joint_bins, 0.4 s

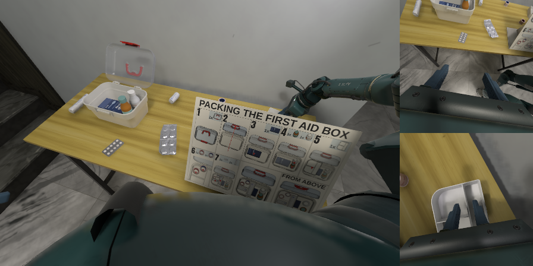R joints 74 62 -118 50 -37 43 -75, 500 -540 787, 33 24 -91, 60 -80 1, 30. L joints 16 111 -41 124 -50 26 -50, 377 350 988, 45 -45 -77, -71 -71 1, 80. Torso joints 425. Base. Head -19 51. Camera 101 -25 1347, 59 -21 -78, -33 -94 0

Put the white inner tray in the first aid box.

118 119 133 115 135 128 122 69 128 128 128 128 128 128 128 185 128 128 128 128 128 128
